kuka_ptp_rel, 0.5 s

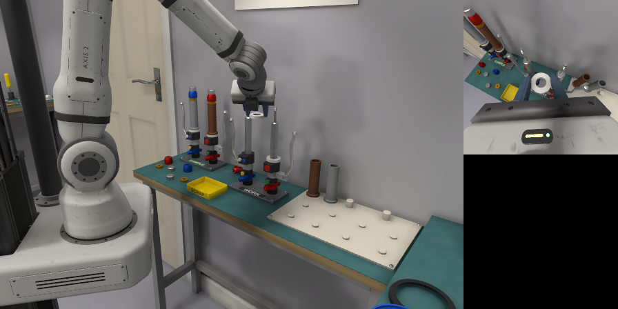R joints -10 3 128 -114 -41 74, 482 208 272, 29 66 -69, 91 -41 0, 39. Torso joints 419. Camera 223 -719 499, 18 92 -35, 98 -20 0

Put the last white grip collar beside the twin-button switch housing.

PTP_REL {A1 -10.42, A2 -0.85, A3 -6.05, A4 -5.95, A5 3.78, A6 15.21}
GRIP(30.4)
